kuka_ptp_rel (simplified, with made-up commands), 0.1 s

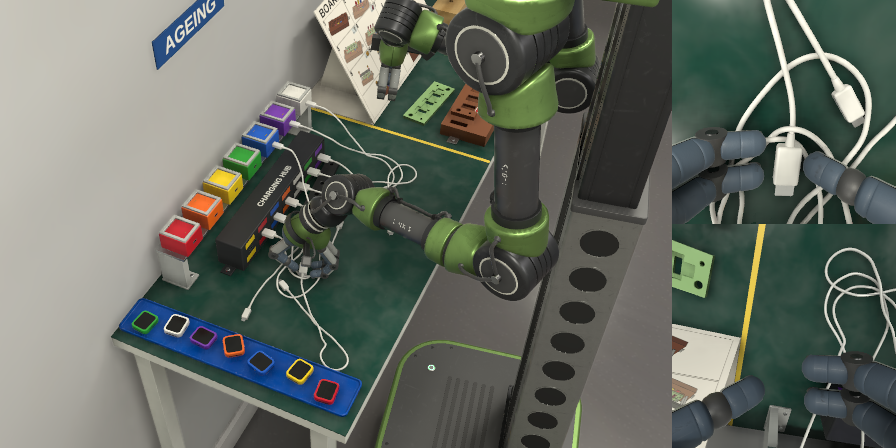R joints 0 -22 131 -39 -95 -105, 338 -288 157, 8 1 -100, -15 99 0, 23, tips 0 -21 129, 12 19 130, -12 19 130. L joints -25 -17 101 -32 -50 -130, 400 126 6, 7 1 -100, 98 19 7, 23, tips 0 21 129, 12 -19 131, -12 -19 131. Torso joints 777. Base. Camera 36 1174 1292, 19 -67 -72, -96 -27 0

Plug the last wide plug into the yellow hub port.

L: GRIP(22.9)
